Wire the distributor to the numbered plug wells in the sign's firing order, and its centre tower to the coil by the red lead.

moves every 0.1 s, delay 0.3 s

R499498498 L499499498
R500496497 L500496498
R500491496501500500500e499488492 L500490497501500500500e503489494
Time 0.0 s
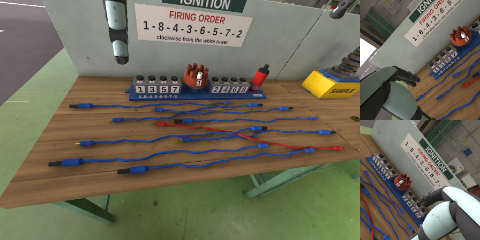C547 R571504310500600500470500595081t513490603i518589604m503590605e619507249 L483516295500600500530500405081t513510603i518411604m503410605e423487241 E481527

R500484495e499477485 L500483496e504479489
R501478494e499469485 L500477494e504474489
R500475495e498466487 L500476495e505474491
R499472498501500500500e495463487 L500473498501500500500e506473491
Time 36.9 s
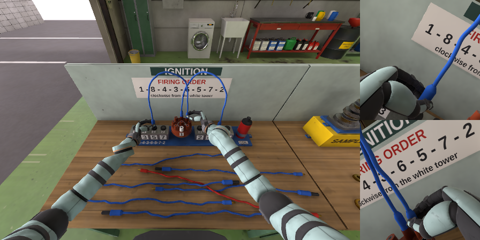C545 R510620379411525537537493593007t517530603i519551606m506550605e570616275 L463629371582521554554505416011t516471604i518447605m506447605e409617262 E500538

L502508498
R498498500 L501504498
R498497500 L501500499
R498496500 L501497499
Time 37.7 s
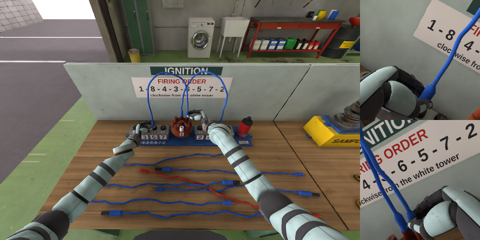C545 R510619378411528536536494593007t516530604i518550606m506549605e570616273 L463631370581523554554504416011t515470604i518446605m507446605e410617260 E500538

hold
hold
R499497499t503531483i498477488m498487494 Lt505467481i499522490m498514494
R499498499t501510497i499493498m499496499 L500499499t501489497i500507498m499504499
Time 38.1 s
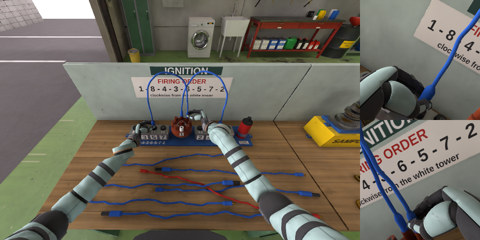C545 R510619377411527536536494593007t516529604i518550606m506549605e570616273 L463631369581522554554504416011t514470604i518446605m506446605e410617259 E500538

Rt500499500i500501500m501500500 Lt500501500i500499500m501500500
R501498498t500499500m502502500 L498498497t500501500i499498500m501499500
R509495495t500499500i500502500m501502500 L491496493t500501499i499498500m501498500
R520492490t500499499i500502499m501502499 L482493487t500501500i500498500m501498500
R529490484500500499500t500495500i500506500m501506500 L477490480500500502500t500507500i500494500m500494500
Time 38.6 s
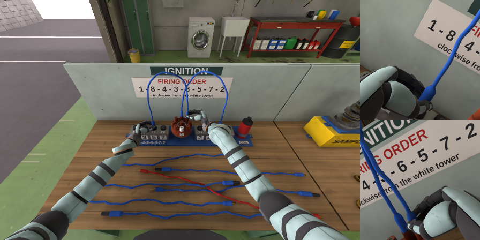C545 R510619378411527536536494593010t515528604i518551606m504550606e571616273 L463631369581522554554504416014t514472605i518445605m506446606e410617260 E500538

R535490477499499496500t499490500i500510499m500511500 L478490474499501504500t500513500i500489500m500489499e466486484
R536492466498498491500t498488501i500511500m498512500 L489492468497503509500t499513500i500490500
R534494456497497486500 L501494463496505515500i500494500m499495500
R535496451496497483500m498504500 L508496459495506518500i500499500
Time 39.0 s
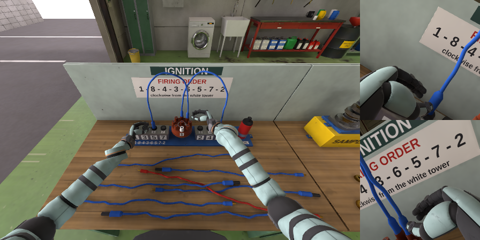C545 R518616374411528536536494593015t515526604i518554606m506553605e578617269 L456628364581523554554504416019t514474604i518442605m507443606e402615255 E500538

R535499450496496481500t499498500 L511497459494506519500i500501500m497500500
R538501453495496480500e549476471 L512499462494506521500e479472505
R542504458495496479500e549468472 L512500466493507522500
R546508463495495478500e545464473 L511501470493507522500
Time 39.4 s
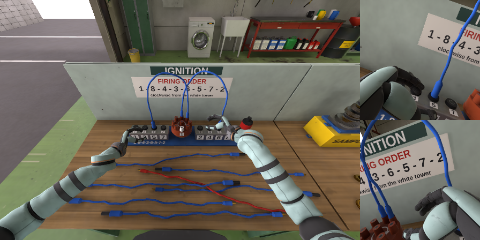C545 R534614356417546532532491594037t514515605i518564606m504564605e595616256 L454626348577542547548509413040t513486604i518433605m506434605e387605249 E500538

R548510466494495478500 L509502472493507522500
R549511468494496478500 L509502474493507523500
R550511470494496477500 L509503475493507523500
R550511470495496477500 L509503476492507523500
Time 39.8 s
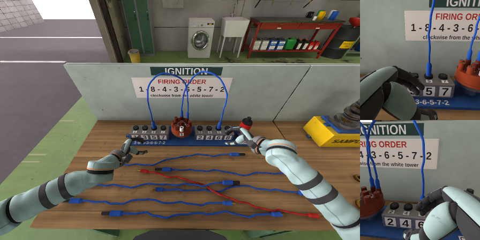C545 R553618338435572524523489597038t513514604i518564606m504564605e615604243 L459628333563569535536514408040t513487604i518434605m503434605e380595253 E500538

R550512470495496478500 L509503476492507523500
R550513470494496478500 L509503476493507523500e517506522
R550512470494496477500 L510504476493506522500e522510522
R550512470495497477500 L510504475493506522500
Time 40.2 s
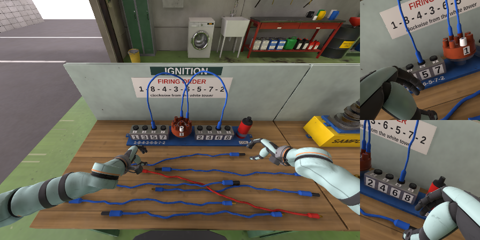C545 R579625322466593514513490599038t513514604i518564606m504564605e631582228 L462631320534592519520513403041t513487604i518434605m503434605e383593262 E500538

R549513470495497477500 L509505475493506522500
R546514470495497479500 L509506475493506521500
R539514470496497482500 L508507475494505518500
R524513472497498488500 L504509476497503511500e518519494
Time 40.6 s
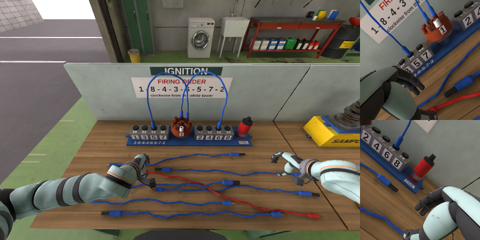C545 R602631309498600505505495600038t513514604i518564606m504564605e634567218 L465633309502600507506507400041t513487604i518434605m503434605e394600270 E500538

R509511477 L501510479
R501506487 L499506488
L499501496500500500500
R500499499
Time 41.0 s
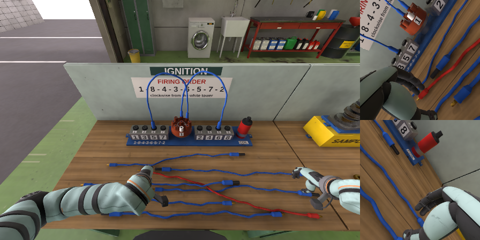C545 R616638297519598500500500600038t513514604i518564606m504564605e632565209 L467637298481598501499501400041t513487604i518434605m503434605e402608268 E500538

hold
hold
hold
R498497499 L498499499
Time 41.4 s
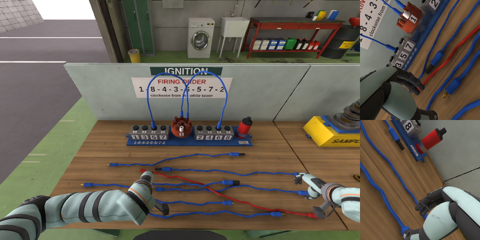C545 R617639295520598500500500600038t513514604i518564606m504564605e632566208 L468639296480598501499501400041t513487604i518434605m503434605e402609267 E500538

R497498499 L497499499
hold
R499498499
hold
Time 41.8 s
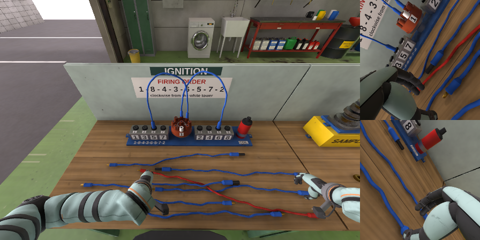C545 R616639295520598500501500600038t513514604i518564606m504564605e632566208 L467639296480598501499501400041t513487604i518434605m503434605e402609267 E500538

hold
B500503500
B499511500
B497522500
B496533501
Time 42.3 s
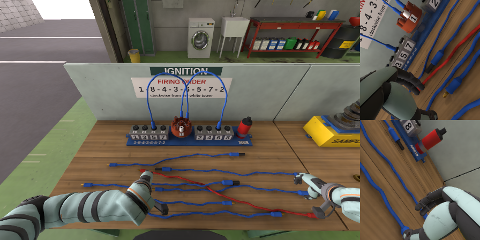C545 R616639295520598500501500600038t513514604i518564606m504564605e632566208 L467639296480598501499501400041t513487604i518434605m503434605e402609267 E500538

B495543501
B494552501
B493558501
B492561502
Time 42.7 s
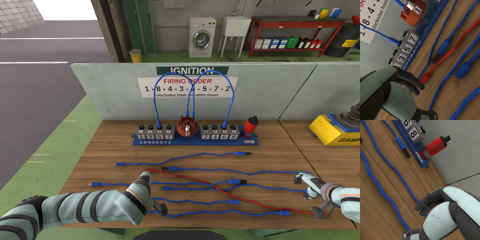C545 R615639295519598500500500600038t513514604i518564606m504564605e632566208 L466638296480598501499501400041t513487604i518434605m503434605e401608267 E500538

B492562502
B493562501
B493560501
B493555501
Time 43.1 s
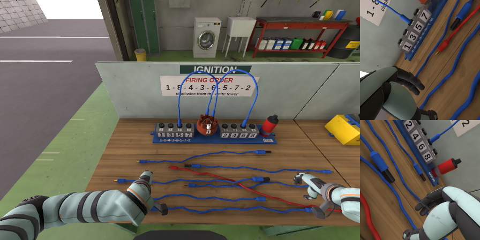C545 R616639295520598500500500600038t513514604i518564606m504564605e636566208 L467639296480598501499501400041t513487604i518434605m503434605e405608267 E500538

B494548501
B495539501
B497528501
B498517501
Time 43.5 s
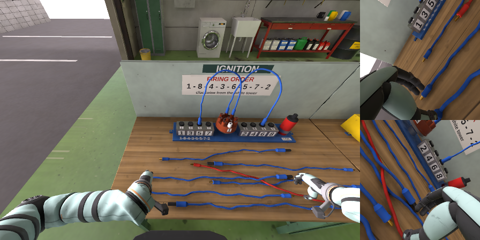C545 R617638295520598500501500600038t513514604i518564606m504564605e636566208 L468639296481598501499501400041t513487604i518434605m503434605e406609268 E500538

hold
hold
hold
hold
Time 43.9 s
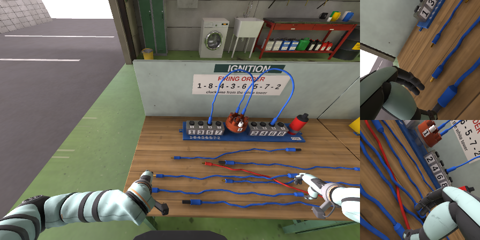C545 R617638295520598500501500600038t513514604i518564606m504564605e634566208 L468639296481598501499501400041t513487604i518434605m503434605e404609267 E500538

hold
R497498499t500501500i500499500m500499500 L497500499t500499500
R501505498t500505500i500494500m500495500 L501506500t500495500i500505500m500505500
R505512497500501500500 L505513500500501500500
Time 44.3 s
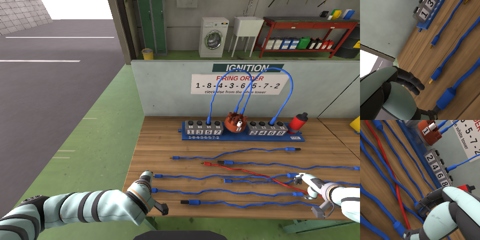C545 R616639295519598500501500600038t513514604i518564606m504564605e631566208 L467639296480598501499501400041t513487604i518434605m503434605e401609267 E500538

R506516497t499505500i500494500m500495500 L506516500t500495500i500505500m500505500
R505517497t499504500i500494500m500495500 L505517500t500496500i500505500m500505500
R502515497t500504500i500494500m500495500 L502515500t500496500i500505500m500505500
R500511498t500504500i500494500m500495500 L499512500t500496500i500505500m500505500e499496505
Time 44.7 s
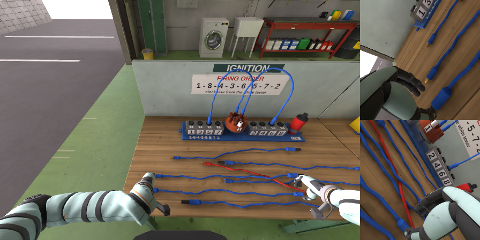C545 R618643294520598500501500600029t513518604i518559606m504560605e632568208 L469643297480598501498500400033t513483604i518438605m503438605e402608268 E500538

R499507499t500504500i500494500m500495500 L499509499t500496500i500505500m500505500
R499504500t500504500i500497500m500495500 L499505499t500496500i500505500m500505500
R499502499t500504500i500499500m500495500 L500501499t500496500i500505500m500505500
Rt500505500m500495500 Lt500496500i500505500m500505500
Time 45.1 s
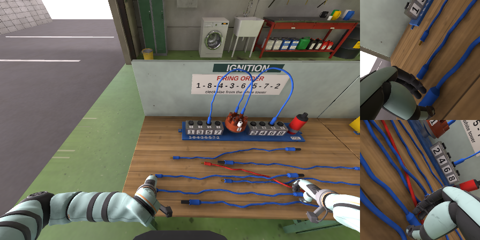C545 R619650294520598500501500600019t513522605i518553606m504555605e630574207 L469650297480598501498501400023t513479604i518444605m503444605e403608269 E500538

Rt500505500m500495500 L499499499t499500500i500506500m500505500
Rt500505499i500494499m500498499 Lt500496499i500503499m500501499
Rt501511497i499489497m500495498 Lt501489497i499506498m500502499
R499498499500501500500t501517493i499485495m500493496 L499498499500500499500t502482494i499508496m500503498
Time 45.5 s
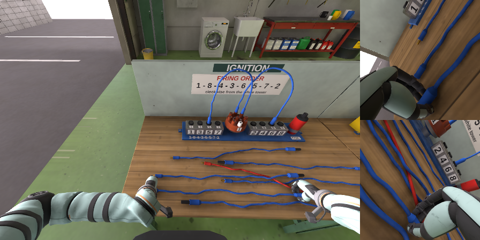C545 R619651294520598500501500600013t513526605i518552606m504550606e630575207 L470651297480598501498501400015t513476605i518448606m503448606e403608269 E500538

R500492502502503502500t502518494 L499493502500500496500i499509496
R500484506505505506500m500493497 L499487507500499492500t501484495i500511496m500506498
R499476511508509510500t501513496i499491497m500495498 L499480512501497488500
R499470515510512513500 L499475515501496484500t501486496
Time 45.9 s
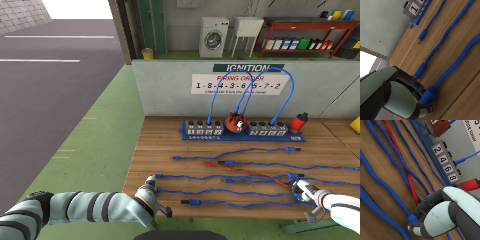C545 R619650294519598500503500600010t513527605i518549606m503549605e630575207 L470650297482598501498500400012t513474604i517450605m503449605e402607269 E500538

R498468518511513515500 L500474518501496481500e479476504
R496468520512513515500 L501474521501496480500
R495469522512514515500 L502475523501496480500
R495471523512514516500t501514496i499490496 L503476524501496479500
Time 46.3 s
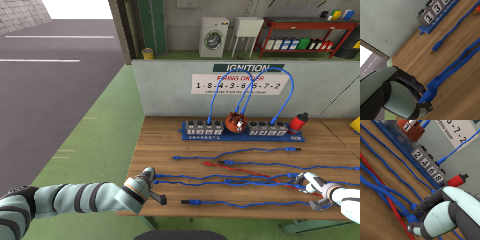C545 R618640300503599511518489598010t513526605i518549606m503549605e629574205 L470642303502600501503501400010t513473604i518451605m503450605e396601271 E500538

R494473525512514516500t502516495i499489496 L504477525501496479500
R493474525512514515500t502517494i499488495m501494497 L504478525501495480500
R492475524512514516500t502518493i499487495 L505479525501495480500
R492476524513514516500 L505481524501496479500e495496496
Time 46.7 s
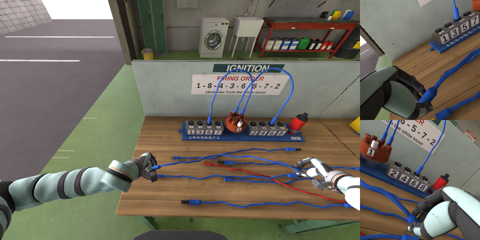C545 R616627311483594529543480588010t512526605i518549606m503549605e627580205 L473631314533594504510500400009t513473604i518451605m503450605e388592271 E500538

R491478524513514515500t502518494 L506483523502496479500e497500496
R490480522512513515500 L506484522502496480500
R489482522512513516500 L507486522501496480500
R489484522512514516500t502516495i499490496m500495498 L508487522501495479500
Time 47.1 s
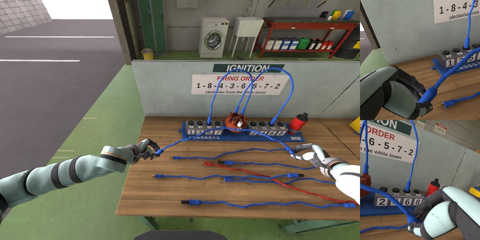C545 R611615325469579554568479570009t512527604i518548606m504549605e620598212 L477621327563577509517497402009t513473604i518451605m503450605e385589269 E500538

R488485521512514515500t502513496i499491497 L509489521501495479500
R486486521512514515500e464532529 L511490521501495480500
R483488524512514516500e459529533 L513490524501495480500
R479488528512514515500e453526539 L517491528501496480500
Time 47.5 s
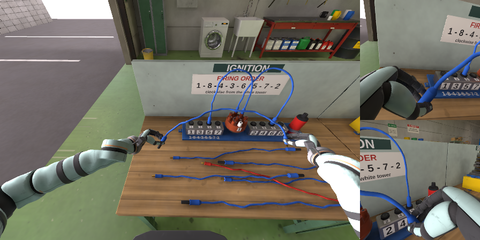C545 R607608334465562571584486553010t512526605i518548606m504549605e612609220 L480616336581557514522493403009t513473604i518451605m503450605e387593268 E500538

R471490534510511512500 L525493535501496484500
R463493538507508509500t502515495i500490496 L532495541501497488500
R460498540504505505500 L536498543501498494500
R459502539t502516495i499489496e471498537 L538502542
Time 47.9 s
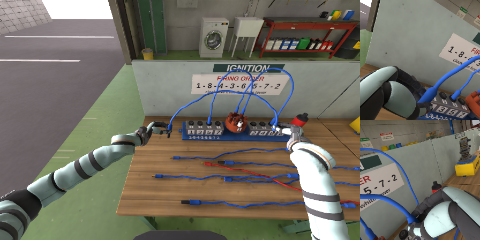C545 R597602349470538588595501532010t512526605i518549606m504549605e588624240 L490611351594529520525486404009t513473604i518451605m503450605e400603272 E500538

R461507538501500500500m500494498e488492531 L539506538502499500500
R466511537503500500500t502518494i498488495e491491527 L540508533503499500500
R475510535506500500500e490492524 L539507524506499501500
R484508534508500500500m500494497 L537507515509500501500
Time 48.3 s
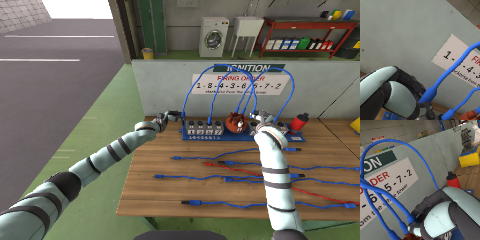C545 R579604367473534590596504528010t512526605i518549606m504549605e575624256 L506612370595522522525486404009t513473604i518451605m503450605e420602284 E500538

R490506528508500500500 L532505508508500500500
R493504520507499500500 L524503504507499501500
R497501510 L513500501
R500499502502500500500t502515495i500489496m500495498
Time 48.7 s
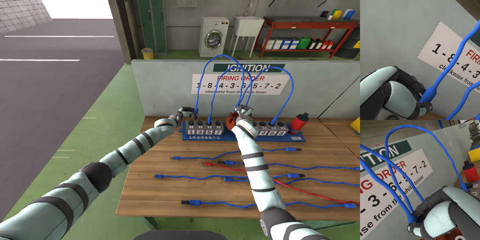C545 R570607381473525593596502527009t512526605i517548606m503548605e570621264 L520615379595520524525495403009t513473604i518451605m503450605e436602288 E500538

Rt502513496i501491496m500496498 L500498498
hold
Rt501513496
Ri499491497
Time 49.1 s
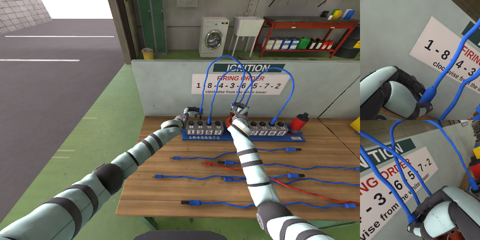C545 R569608386472520594596500528009t512526605i517548606m503548605e568620267 L525616380595520525526500403009t513473604i518451605m503450605e445602288 E500538

hold
R500499498500500499500 L500499498
R501501498500500496500 L501502498500500501500
R501503498499500495500 L502505499500500502500
